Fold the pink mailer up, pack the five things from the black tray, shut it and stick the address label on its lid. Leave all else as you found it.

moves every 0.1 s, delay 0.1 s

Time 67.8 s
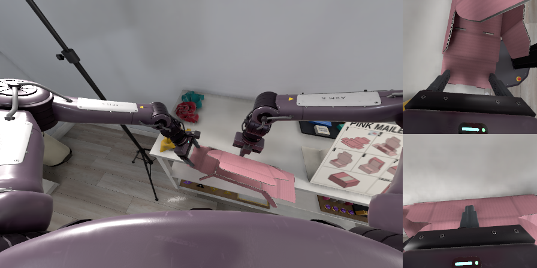C554 R545638324500600500595500467000e603536293 L490647325542590488473500404091e404546303 E500554

R508500515496500502500
R507501513496500502500
R505501507497500501500
hold
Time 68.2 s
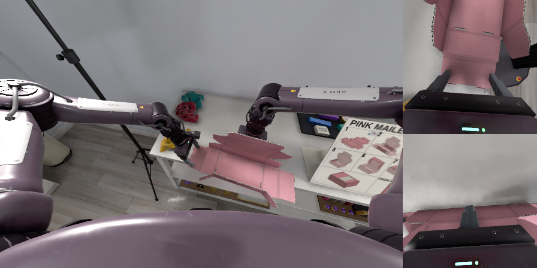C554 R549637330498600494595500467000e603536294 L490648325542590488473500404091e404546303 E500554

hold
hold
R509500517504489503540 L501495503499498498465
R519499533509478508540 L505476509498499493500
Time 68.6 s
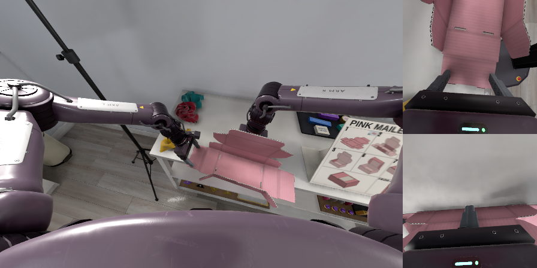C554 R549637331497600494595501470000e603536294 L490647325542590488473500404091e404546303 E500554

R522498538512471512540 L516460521494503479500
R520499534513466513540 L524456529488506467500
R514501525514464513540 L527465530479502467500
R508502518514464513500 L529476528471497472500
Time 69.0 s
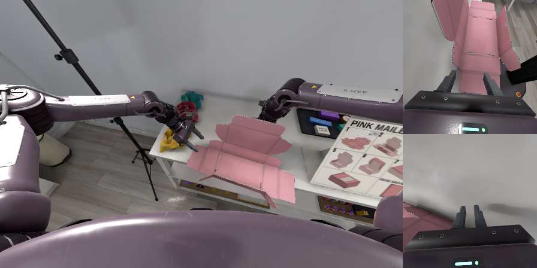C554 R558637347479598506597519517026e609537286 L497632335569568475469496405057e400547300 E500554

R506502514514464513500 L529485523469496478500
R506502513515463514500 L525490517473496483500
R506502512515463514500e499516503 L515494508484497490500
R505502510514464513500e492513512 L505498501
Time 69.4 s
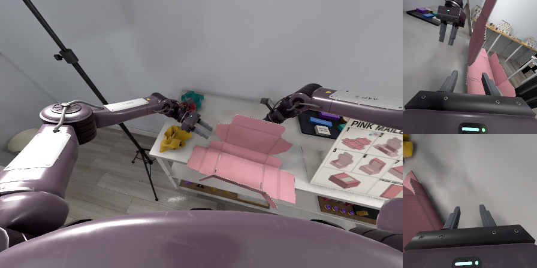C554 R561638353455589508567527569044e613539281 L509626343586531458469467411056e414563304 E500554

R504502510514464513500
R505501511514464514500
R507502510514464514500
R507502509514465513500
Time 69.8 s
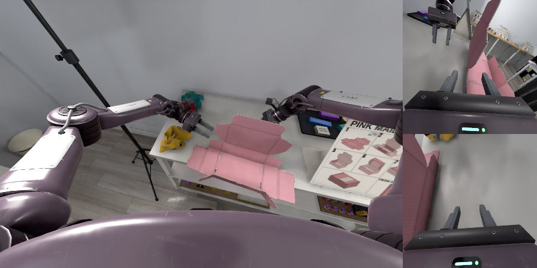C554 R564640358436577495515518597044e607544289 L509626344586529459469466411056e416565305 E500554

R506501507512469511500
R504500505510475509500
R501500501506485505500
hold
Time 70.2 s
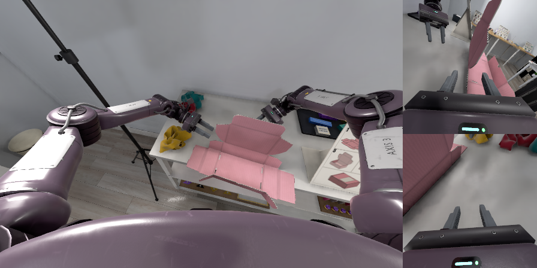C554 R567640361431569478471501596044e594550299 L509626344586529459469466411056e416565304 E500554

hold
hold
hold
R499499499
L506503497498500500500
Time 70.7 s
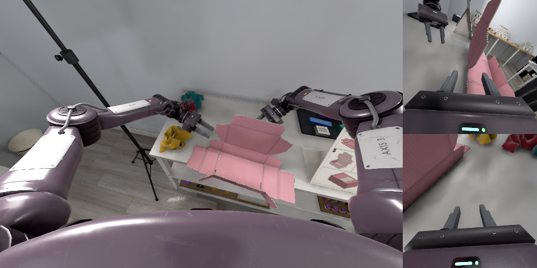C554 R567641361431569478469500595044e592552300 L509626344586529459469466411056e416565304 E500554

L519510492496500501500
L529514487496500502500
L531515485
L528515485
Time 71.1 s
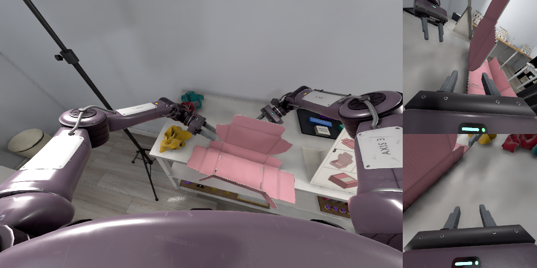C554 R567641361431569478469500595044e592552300 L517630341586528457469461413056e421568305 E500554

L525514485
L518509489
L508503495
L501500498
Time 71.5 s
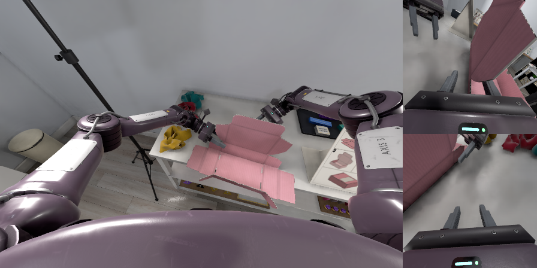C554 R567641361431569478469500595044e592552300 L528636335586529457469461413056e427573305 E500554

hold
hold
hold
hold
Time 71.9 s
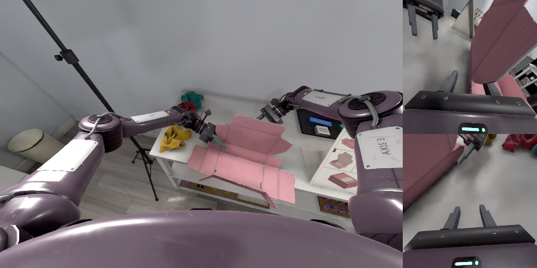C554 R567641361431569478469500595044e592552300 L528636335586529457470461413056e427573305 E500554

hold
L499498498
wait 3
L499499499500500500460
L499499499500500499460
L499499499500500499460
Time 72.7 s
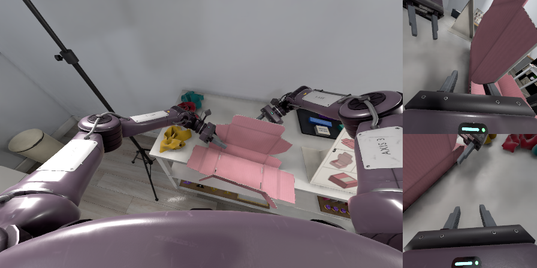C554 R567641361431569478469500595044e592552300 L528636335586528457469461413056e427573305 E500554

L499500498500500500500
hold
L499499499500500500460
L499499499500500500472
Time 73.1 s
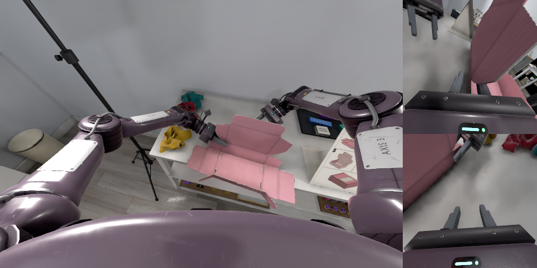C554 R567641361431569478469500595044e592552300 L528636335586528457469461413021e427574305 E500554

L499499499
hold
hold
hold
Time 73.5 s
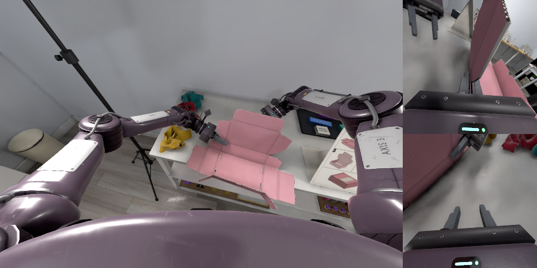C554 R567641361431569478469500595044e592552300 L528636335586528457469461413003e427574305 E500554

hold
L498499499501499500500
L496499499502497499500
L492499498503494499500
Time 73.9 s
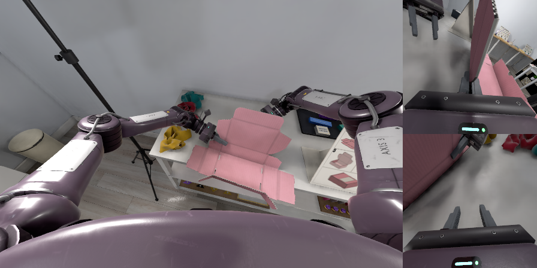C554 R567641361431569478469500595044e592552300 L528636335586529458470462413003e427574305 E500554

L489498498505491498500
R499498498500500500500 L486498498508488498500
L484498497510485498500
L483498495510483499500
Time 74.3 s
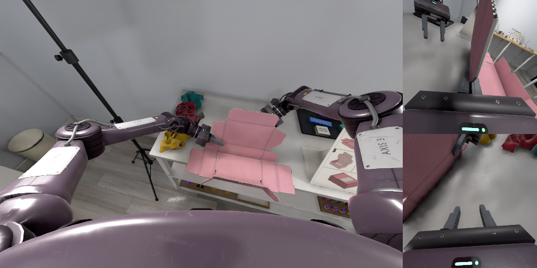C554 R567641361431569478469500595044e592552300 L523636335592530475484471406003e414576300 E500554

L483498494511482499500
L485498494512482500500
L487498494511483501500
L490499493509484501500
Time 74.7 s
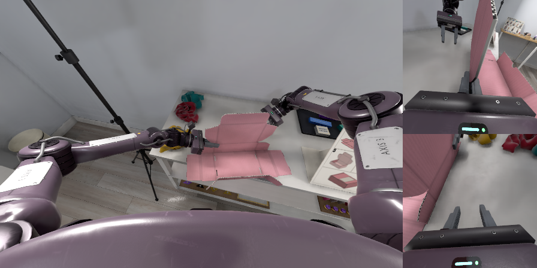C554 R567641362431569478469500595044e592552300 L517635333595531506510487401003e397579287 E500554

L493499494508486501500
L495499495507490501500
L496500496504494501500
L498500498502496501500
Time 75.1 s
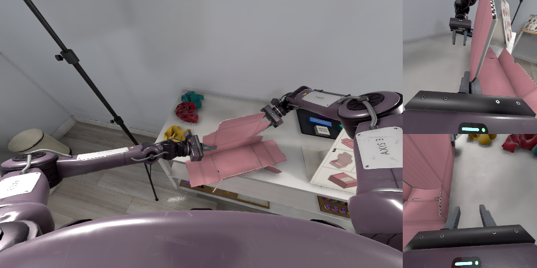C554 R567641362431569478469500595044e592552301 L514635331591531527528498404003e390581279 E500554

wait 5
L500500499
hold
hold
R500502482500500502500 L500500499
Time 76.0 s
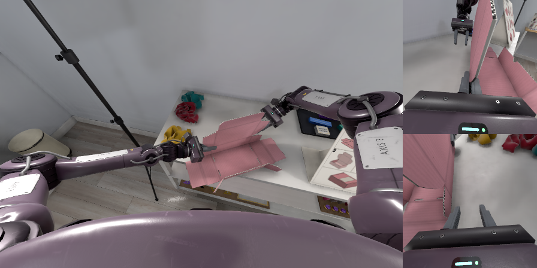C554 R567641362431569478469500595044e592552301 L514635331591531529531500405003e389582278 E500554

R499504465499500505500
R490503457496500511500
R480502460494500517500
R471502474494500519500
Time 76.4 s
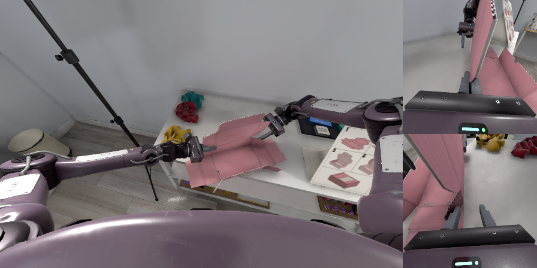C554 R564642348423559475469500595044e601550295 L514635331591531528530500405003e389582278 E500554

R468502488495500516500
R478501495497500509500
R491499498
hold
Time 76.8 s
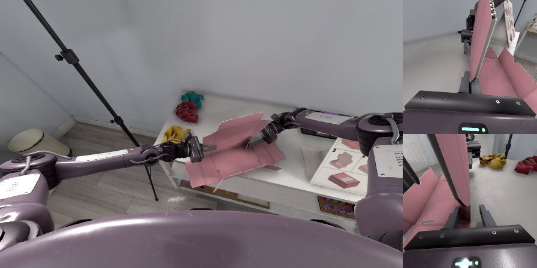C554 R555643343413541472469500595045e603559292 L514635331591531529531499405003e389582278 E500554

hold
hold
hold
R498499499
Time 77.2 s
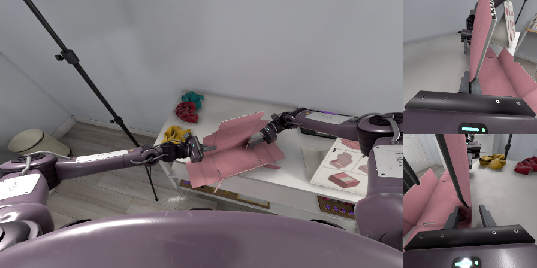C554 R555643343413542472469500595045e603559292 L514635331591531529531500405003e389582278 E500554

hold
R498498499
hold
hold
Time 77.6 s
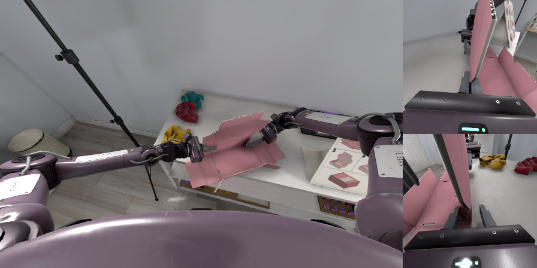C554 R554643343413542472470500595045e603558292 L514635331591531529531500405003e389582278 E500554

hold
R500499499500500500460
R500499499500500500460
R499499499500500500460
hold
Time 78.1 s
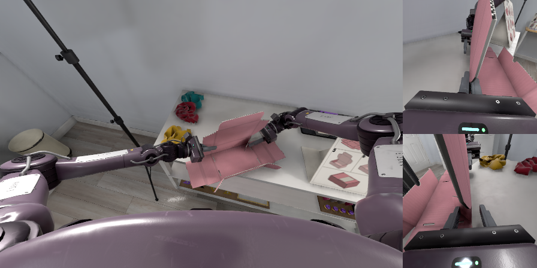C554 R554643343413542472469500595045e603558292 L514635331591531529531500405003e389582278 E500554

hold
R499499499500500500466
hold
hold
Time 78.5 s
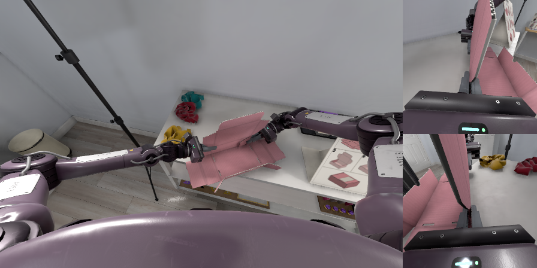C554 R554643343414541472469500595006e602558292 L514635331591531529531500405003e389582278 E500554

hold
hold
hold
hold
R500499500501501500539
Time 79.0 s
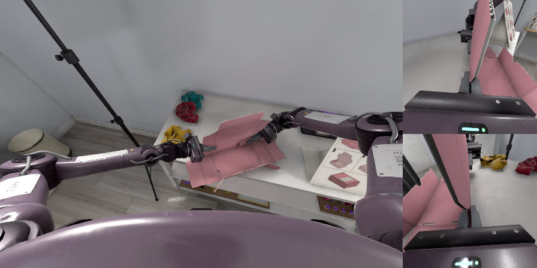C554 R554643343414541471468501595005e602558293 L514635331591531529531500405003e389582278 E500554

hold
R501499499
R504499499501501498500
R517499501503501492500
R529498500506501485500
R530495491507503477500 L501500500501502500500
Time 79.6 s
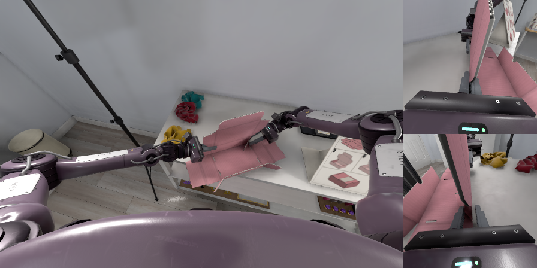C554 R558643343416547472469500595032e603556292 L514635331591531529531500405003e389582278 E500554

R526494481508505472500 L503500502501504500500
R523493471508508470500 L506500506500507500500
R521493464506510470500e533478451 L510500509500511500500
R521493459505512469500e532498446 L513500511501514500500
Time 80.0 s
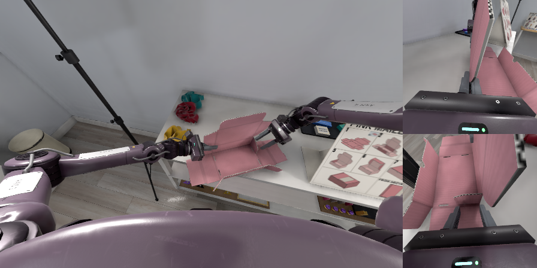C554 R570641336439578486477500597045e613536281 L516635332592531523525500403003e392581281 E500554

R522492456503515472500e527513445 L515500513501515500500
R517491452501515486500e525527437 L516500513500515501500
R511492450500515500500e518538428 L517501512500515502500
R507493448500515509500e508541421 L517500512501515501500
